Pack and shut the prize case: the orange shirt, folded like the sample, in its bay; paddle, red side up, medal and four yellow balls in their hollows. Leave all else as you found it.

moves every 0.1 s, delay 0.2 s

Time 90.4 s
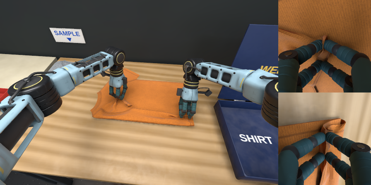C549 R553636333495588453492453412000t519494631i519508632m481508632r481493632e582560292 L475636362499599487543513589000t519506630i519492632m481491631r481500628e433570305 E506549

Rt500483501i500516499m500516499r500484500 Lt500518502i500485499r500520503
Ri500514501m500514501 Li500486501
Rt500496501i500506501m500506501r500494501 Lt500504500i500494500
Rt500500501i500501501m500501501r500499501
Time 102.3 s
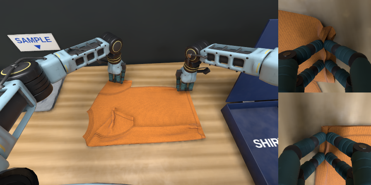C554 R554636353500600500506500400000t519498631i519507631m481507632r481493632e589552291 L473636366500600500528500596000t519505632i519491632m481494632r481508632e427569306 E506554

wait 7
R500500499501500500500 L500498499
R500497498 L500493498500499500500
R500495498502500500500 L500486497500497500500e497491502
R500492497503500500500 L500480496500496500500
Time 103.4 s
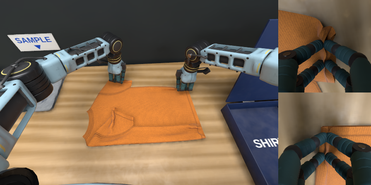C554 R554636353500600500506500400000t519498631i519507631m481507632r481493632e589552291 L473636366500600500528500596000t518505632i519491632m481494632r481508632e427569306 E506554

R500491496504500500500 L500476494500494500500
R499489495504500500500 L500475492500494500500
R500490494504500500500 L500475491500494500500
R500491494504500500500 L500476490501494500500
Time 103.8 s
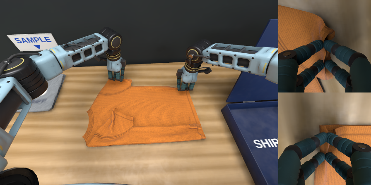C555 R554634352500600504506504400000t519498631i519507631m481507632r481493632e591550289 L473630365500600500523500597000t519505632i519491632m481494632r481508632e425566305 E506554

R500491493504500501500 L501477488501494500500
R500492493504500501500 L501478486501494500500
R500492492504500501500 L501479483500494500500
R501492492504500500500 L501480482500494500500
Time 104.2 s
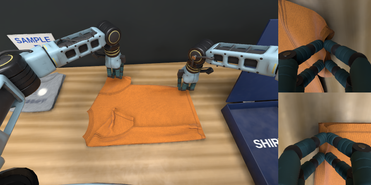C555 R554631350499600508506508401000t519498631i519507631m481507632r481493632e595548287 L474622362500600501516499599000t519505632i519491632m481494632r481508632e421564305 E506554

R501493491504500500500e507490494 L501482481500494500500
R501494491504500500500e507491494 L501485482500494500500
R500494492 L500488484500495500500
R500496494502500500500 L500491487
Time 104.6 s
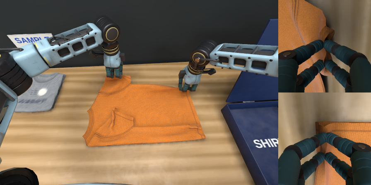C555 R554629348499599513506513401000t519498631i519507631m481507632r481493632e598545285 L474616356500600502509498600000t519505632i519491632m481494632r481508632e417562304 E506554

R500498496502500500500 L500495491500498500500
R500499498
hold
hold
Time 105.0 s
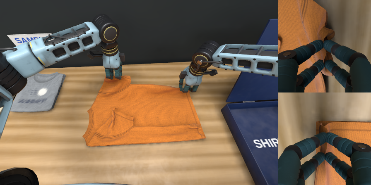C555 R554628347499599516506516401000t519498631i519507631m481507632r481493632e600543284 L474613353500600503506497600000t519505632i519491632m481494632r481508632e414561303 E506554

L500499499
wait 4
R500499498 L500498497
R500498497 L500497494500499500500
R500498495501500500500 L500495490501498500500
R500497493502500500500 L500494487501497500500
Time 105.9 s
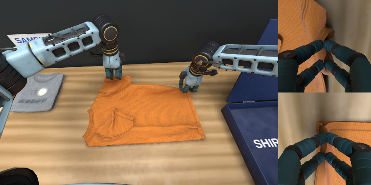C555 R554627347499599516506516402000t519498631i519507631m481507632r481493632e600543283 L474613352500600502505498600000t519505632i519491632m481494632r481508632e414561303 E506554

R500497492503500501500 L501493483501496500500
R500496490504500501500 L501492479501495500500
R501497489504500501500 L501493476501494500500
R501497488505500500500 L502493473501493499500
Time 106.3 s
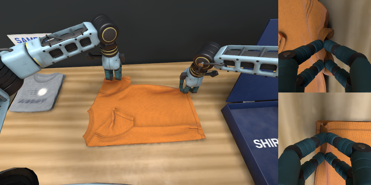C555 R554627345499598518506518402000t519498631i519507631m481507632r481493632e602542282 L474611349500600503503497600000t519505632i519491632m481494632r481508632e412561302 E506554

R501497488505500500500 L502495471501493499500
R501498488505500500500 L502496470501493499500e489498494
R501499487504500500500 L502498469502494500500
R501500487504500500500 L502499469502494500500
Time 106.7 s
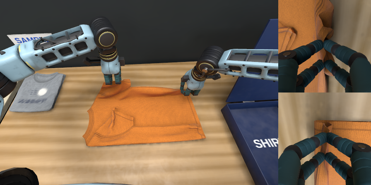C555 R555626342498597524506524403000t519498631i519507631m481507632r481493632e606541279 L475609340500600505494495600000t519505632i519491632m481494632r481508632e408561300 E506554

R501500487504500500500 L502502469502493500500
R500501487505500501500 L501503469501493500500
R500501487505500501500 L501506469501493500500
R500502487505500501500 L501507470502493500500
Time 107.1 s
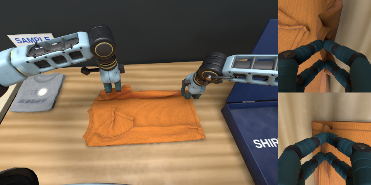C554 R555626338498596528506529404000t519498631i519507631m481507632r481493632e608541276 L476609330500600508487492599000t519505632i519491632m481494632r481508632e404561298 E506554

R501503488504500500500 L502510471502493499500
R500504489504500500500 L502511472503494499500
R500505489504500500500e509510492 L502513473502494499500
R500505488504500500500m500461467e508512492 L501515474503494499500
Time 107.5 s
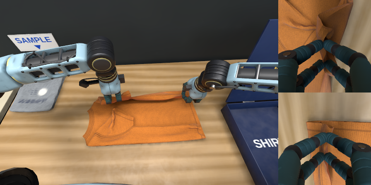C554 R555627334498594534506534406000t519498631i519507631m481506631r481492633e611542273 L476612321499599511479489597000t519505632i519491632m481494632r481508632e402563296 E506554

R501505489505500500500m500462468 L501517475503493499500
R501506491505500500500 L501518477503493499500
R501507491505500500500 L501519479503493500500e500508498
R500508491505500500500 L501521481503493500500
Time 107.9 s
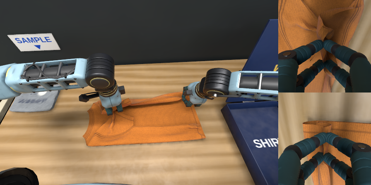C554 R555628332497593538506538408000t519498631i519507631m481505630r481493633e613544271 L477616314500599514473487595000t519505632i519491632m481494632r481508632e401565295 E506554

R500507492505500500500 L501522483503494499500
R499506494504500501500 L501521485503494499500
R500506495504500501500 L501519488502495499500
R500505496 L500516491502496499500
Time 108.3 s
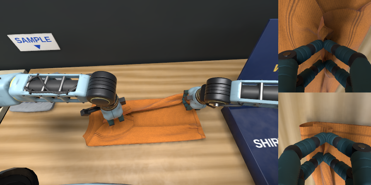C554 R555630329498590543506543410000t519498631i519507631m481504630r481493633e615546269 L477623308499598517466483593000t519505632i519491632m481494632r481508632e401568294 E506554

R500504497502500500500 L500513493502497499500
R500503497502500500500 L500510495
hold
L500503498501499500500
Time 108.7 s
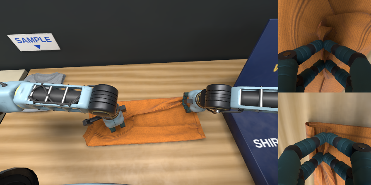C554 R555632328497589546505546411000t519498631i519507631m481504630r481493633e615548268 L477629305499598520461481590000t519505632i519491632m481494632r481507632e401571293 E506554

hold
hold
hold
hold
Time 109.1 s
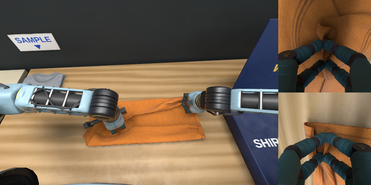C554 R555633328497588547505547412000t519498631i519507631m481504630r481493633e616548268 L477630305499598521460480589000t519505632i519491632m481494632r481507632e402572293 E506554

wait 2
R500500498 L500501499
R500501496 L500502498
R500501494 L500504498
R500501493e502506497 L499504498
R500501494e503508496 L499504498
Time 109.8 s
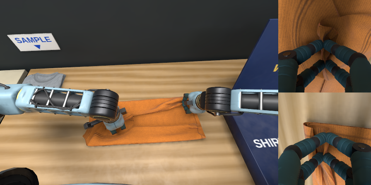C554 R555633327497588547505547412000t519498631i519507631m481504630r481493633e616549268 L477631304499598521460480589000t519505632i519491632m481494632r481507632e402572293 E506554

Re504507496
L500502498
R500500498
hold
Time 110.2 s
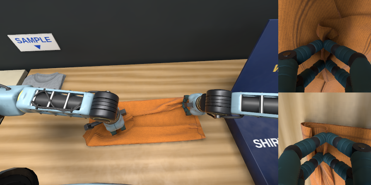C554 R556634326497588547505547412000t519498631i519507631m481504630r481493633e617551266 L477632304499598521460480589000t519505632i519491632m481494632r481507632e402573293 E506554

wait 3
Rt500527480i500461468m500463469r500542464 Lt500470479m500540466r500459465
Rt500518487i500471479m500473480r500532476 Lt500479486i500532478m500530478r500469477
Rt500497497i500494494m500497495r500508492 Lt500500496i500508494m500505494r500493493
Rt500482500i500513500m500515501r500488498 Lt500515499i500489499m500486499r500512499
Rt500482501i500515501m500519502r500485499 Lt500517500i500486500m500483500r500515500
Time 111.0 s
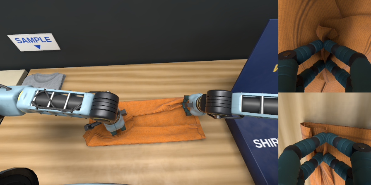C554 R556634326497588547505547412000t519497630i519507630m481505630r481492632e617551266 L477632304499598521460480589000t519505631i519491632m481494631r481508632e402573293 E506554

Rm500519502r500484500 Lt500516501i500485501m500482501r500516501
Rm500509501r500492501 Lt500506501i500492501m500492501r500508501
Rm500502500r500498500 Li500498500r500502500
Lt500499500m500501500
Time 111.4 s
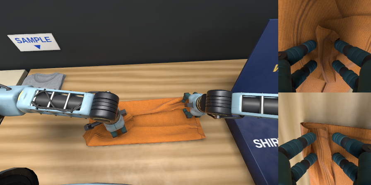C554 R556634326497588547505547412024t519479631i519520630m481522631r481478631e617551266 L477632304499598521460480589028t519523631i519479631m481478631r481522631e402573293 E506554

R499499497499500500500m500499500r500501500 L500500498499500500500m500501500
R500499495497500499500 L501499496498500500500
R500499493496500499500 L502499494497500500500
R500499492495500499500 L503499493496500500500
R500500491494500500500 L503499492495500500500
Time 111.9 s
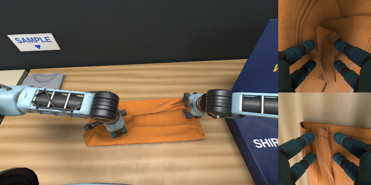C554 R556634325497589545506545411027t519478631i519521631m481522631r481478631e617551266 L478632303499598519460482590028t519522631i519478631m481478631r481523631e402573293 E506554

R500499490494500500500 L503499491494500499500
R500499489493500500500 L504499490494500499500
R500499488493500499500 L504499489494500499500
R501499488492500499500 L504499489494500500500
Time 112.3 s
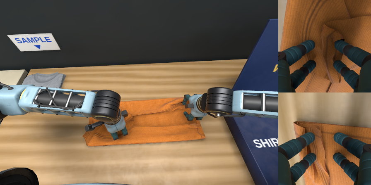C554 R556634322497592540506540408027t519478631i519521631m481522631r481478631e617550266 L478632301499599514460487591028t519522631i519478631m481478631r481523631e403573293 E506554

R501500488492500499500 L504499490494500500500
R500500489493500500500 L504499491494500500500
R500499490494500500500 L503498492495500499500
R500493492 L502494494
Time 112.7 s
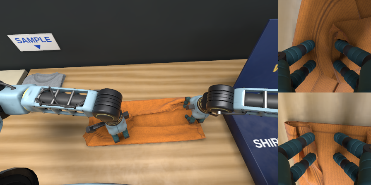C554 R556634318498595532506532405027t519478631i519521631m481522631r481478631e617549266 L480632298499600507460493591028t519522631i519478631m481478631r481523631e404574294 E506554

R500485495 L501489496
R500477496498501500500 L500481498
R500471495498503500500 L499475499499499500500
R500469494496508500500 L500471500499495500500
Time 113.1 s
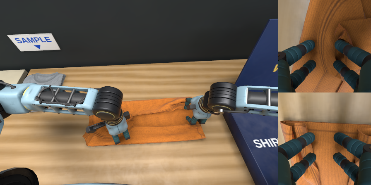C554 R556630316498596528506528404027t519478631i519521631m481522631r481478631e618548265 L481629296500600504460496591028t519522631i519478631m481478631r481523631e404573294 E506554

R501468493494512501500 L500469502499490500500
R501469492493515502500 L501470504499487500500
R502470491492516502500 L500471507499485500500
R503472490492517502500e500487497 L501473509499485500500
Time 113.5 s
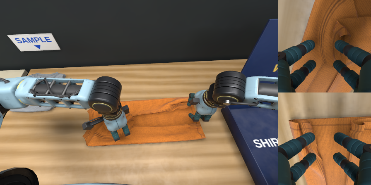C554 R556621314500597524497524403027t519478631i519521631m481522631r481478631e619545263 L481621296500600503454497589028t519522631i519478631m481478631r481523631e404571296 E506554

R504474490492517501500 L501474512499485500500
R504476489492517501500 L502475514499485500500
R505479488492517501500 L502477517499485500500
R505482487492517502500 L502479520499485500500
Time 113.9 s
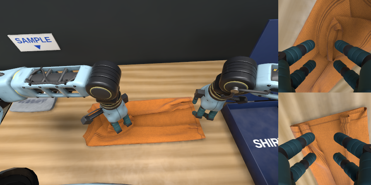C554 R557613311501599515479515404027t519478631i519521631m481522631r481478631e619542262 L481612300500600502440498580028t519522631i519478631m481478631r481523631e405568297 E506554

R506485486492517502500 L502482522499486500500
R506488486493516502500 L503485522500486500500
R506491487493514501500 L503488521500487500500
R505494489494511501500 L502492518500490500500
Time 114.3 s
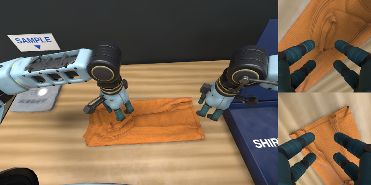C554 R560607306501600506459506409027t519478631i519521631m481522631r481478631e620540259 L482605307500600500426500567028t519522631i519478631m481478631r481523631e408564299 E506554

R504497491495509501500 L501495515500492499500
R502499494
hold
hold
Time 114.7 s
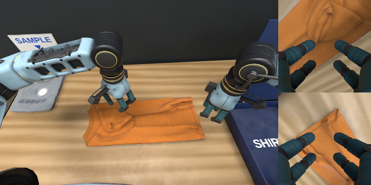C554 R561605303500600500449500414027t519478631i519521631m481522631r481478631e621541257 L483603313500600500420500560028t519522631i519478631m481478631r481523631e409564300 E506554

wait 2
R499499499 L499499499
R497499500 L496499500 B500498498
R493499502500499500500 L493499500500499500500 B500497496
R490500503 L489500499500498500500 B499495493
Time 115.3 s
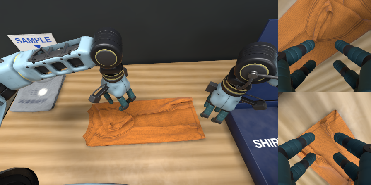C554 R561605303500600500448500415027t519478631i519521631m481522631r481478631e621541257 L483603313500600500419500559028t519522631i519478631m481478631r481523631e409564300 E506554

R486500505500498500500 L485500499 B499493491
R481499506501497500500 L481500499500497500500 B499491489
R478499508501496500500 L477499499500497501500 B499490487
R474500510501496500500 L474500499500496501500 B498488485
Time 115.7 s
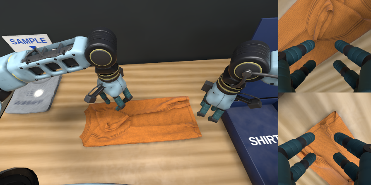C554 R557605305500600499450500414027t519478631i519521631m481522631r481478631e619539261 L478603313501600500418500557028t519522631i519478631m481478631r481523631e405563298 E506554

R471500510500496500500e480492527 L470500499500496501500 B498487484
R469500510500496500500e477491528 L468500498500495500500e472493478 B498486482
R466499510500495500500 L465499498500495500500 B499485481
R464499511500495501500 L463499497500495500500 B498484480
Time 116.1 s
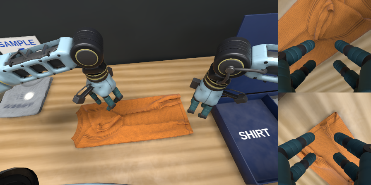C554 R548605308500600500454500411027t519478631i519521631m481522631r481478631e613537270 L469603313500600500416500554028t519522631i519478631m481478631r481523631e397562292 E506554

R462500511501495501500 L462499497500495500500 B498484479
R461500510501495501500 L461500495500495501500 B498484478
R460499510501494500500 L460499495500494501500 B498483478
R459499510500494500500 L460500495500495501500 B498483479
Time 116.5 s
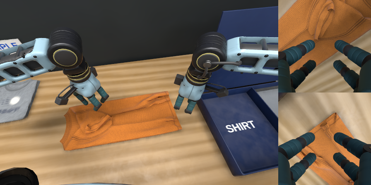C554 R538605312500600499458500409027t519478631i519521631m481522631r481478631e605535278 L459603312501600500413500549028t519522631i519478631m481478631r481523631e388560284 E506554

R460499509500494501500 L461499494499494500500 B498483479
R461500508501495501500 L462499493500495500500 B498483479
R462500507501495501500 L463499493500495500500 B498484480
R464500506501495501500 L464499492500495501500 B498485481
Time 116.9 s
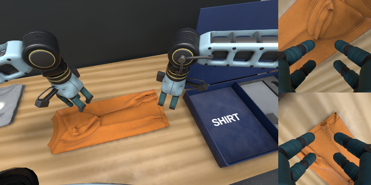C555 R523605316501600499465499406027t519478631i519521631m481522631r481478631e593535287 L445603311501600500410500543028t519522631i519478631m481478631r481523631e380556270 E506554

R465499505501495500500 L466500492500495501500 B498486482
R467499505501496500500 L469500493500495501500 B498487483
R470499504501496500500 L472499493500496500500 B498488485
R474500503500496501500 L476499494500497500500 B499490487
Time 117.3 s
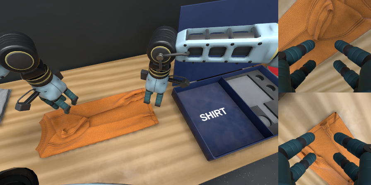C554 R513605318501600500469500405027t519478631i519521631m481522631r481478631e584536292 L434603309500600500408500539028t519522631i519478631m481478631r481523631e375553261 E506554

R478500502 L479499494500497500500 B499491489
R482500501500497501500e483499504 L483500495 B499493490
R486500501 L486500496500498501500 B499494492
R490499500 L491499496 B500496495
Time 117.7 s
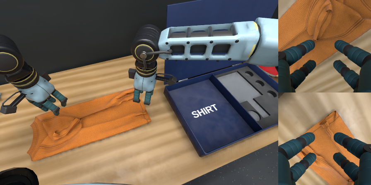C554 R504605319500600499473499404027t519478631i519521631m481522631r481478631e575536294 L426603307500600500406500535028t519522631i519478631m481478631r481523631e374549250 E506554

L494499497500499500500
L498499498500499500500
hold
hold
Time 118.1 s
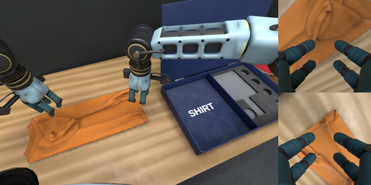C554 R501605320500600499474500403027t519478631i519521631m481522631r481478631e572536295 L423603307500600500406500534028t519522631i519478631m481478631r481523631e374548248 E506554

hold
hold
hold
hold
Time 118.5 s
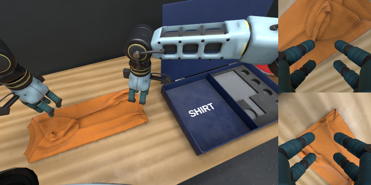C554 R501605320500600500474500403027t519478631i519521631m481522631r481478631e573536295 L423603306500600500406500533028t519522631i519478631m481478631r481523631e374548248 E506554

R501500498500501500500t500496500i500505500m500504500r500496500 L503500503500499500500t500504500i500496500m500496500r500503500
R502500496501503500500 L507500507500497500500
R502500495501505501500 L512500513499495500500r500503500
R503500494501508501500 L516500518499493500500
R503501493501510502500 L520502524498491500500
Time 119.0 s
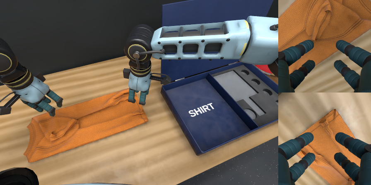C554 R501605319500600500473500404033t519475631i519524631m481524631r481475631e573536295 L424603308500600500405500532034t519525631i519475631m481475631r481524631e374548249 E506554

R504502492501512502500 L524503528498489500500
R504503491502513502500 L527504531497487500500
R503504491502514502500 L530505533498486500500
R503505492502515502500 L532506533498485500500
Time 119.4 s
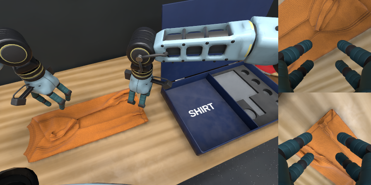C554 R502605317498600501464501407036t519474631i519526631m481526631r481474631e575535294 L429603315500600498403501524036t519526631i519474631m481474631r481526631e376553261 E506554

R503506492502516502500 L534507532498485500500
R503507493502516502500 L535508530498485500500
R503508494502515502500 L536508527498485500500
R502509495502515502500 L536509524498485500500
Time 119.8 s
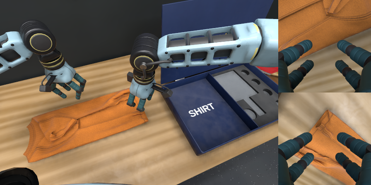C554 R503607315497600505447502415036t519474631i519526631m481526631r481474631e577535293 L440606327501600494400501505036t519526631i519474631m481474631r481526631e386560279 E506554

R502509495502515502500 L537509521498486500500
R502510496502516502500 L538510519498487500500e531507529
R502511496502516502500 L539511517498489501500
R502511497502516502500 L540511515498490502500
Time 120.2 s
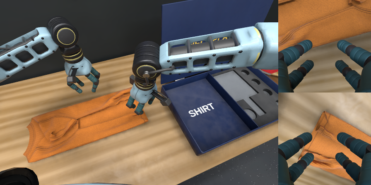C555 R503610313496600507433503426036t519474631i519526631m481526631r481474631e577535293 L452609335502600490401501489036t519526631i519474631m481474631r481526631e396564290 E506554

R502512497502515502500 L540513513498492502500
R501512498502515502500 L541514512498493503500
R501512498502515503500 L541516512498494503500
R500513498501515504500 L541517512498494503500
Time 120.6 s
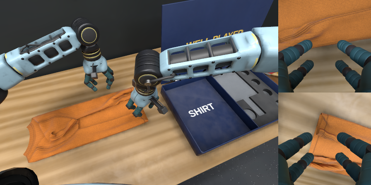C555 R503614313495599510421503439036t519474631i519526631m481526631r481474631e577536294 L464613340501599487402499478036t519526631i519474631m481474631r481526631e407567298 E506554

R501514499501514506500 L541518511498495503500
R501515501500513507500 L540518509498495503500
R501515502499511508500 L539518507498495503500
R500515503499510507500 L534516505498495502500
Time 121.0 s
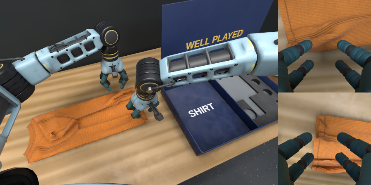C555 R503618313494599512413501451036t519474631i519526631m481526631r481474631e578538294 L475618343499599484404494473036t519526631i519474631m481474631r481526631e418568303 E506554

R500514502499508507500 L529514504499496502500
R500511502500507505500 L523511502499497501500
R500508501500505504500 L517508501500498501500
R499505501 L510505500
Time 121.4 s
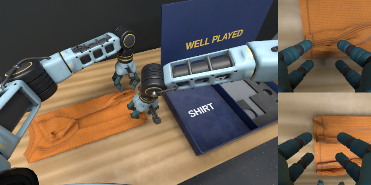C555 R503624314487598513408492463036t519474631i519526631m481526631r481474631e580542294 L488624346496598480406490468036t519526631i519474631m481474631r481526631e433570306 E506554

hold
hold
hold
hold
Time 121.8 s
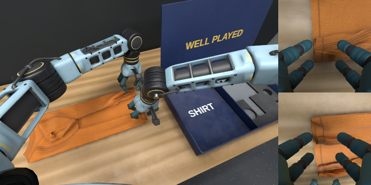C555 R503626315485598513407490466036t519474631i519526631m481526631r481474631e581543294 L491626346496598480406489466036t519526631i519474631m481474631r481526631e436571306 E506554

R499503499 L499503499
R499506500 L499506500
R499510500e494503502 L498510500
R499512500 L499512499
R500514499 L500514499
